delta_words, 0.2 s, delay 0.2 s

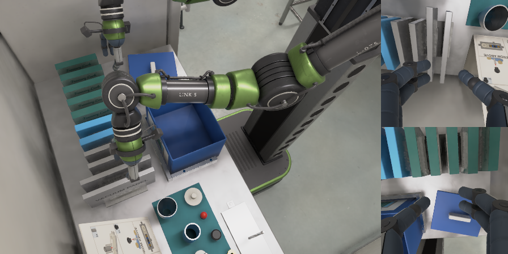R -175 737 595, -16 98 -7, -43 0 90, 42, tips 0 -30 146, 12 29 147, -12 29 147. L -102 736 255, -16 99 -7, 42 0 -91, 41, tips 0 30 145, 12 -29 147, -12 -29 147. Base. Camera 1823, 8 89 45, 100 -9 0

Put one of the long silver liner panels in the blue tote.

R down 26 open 1t500500500i500501500m500501500 L down 27 open 1t500500500i500500500m500500500 B500500500
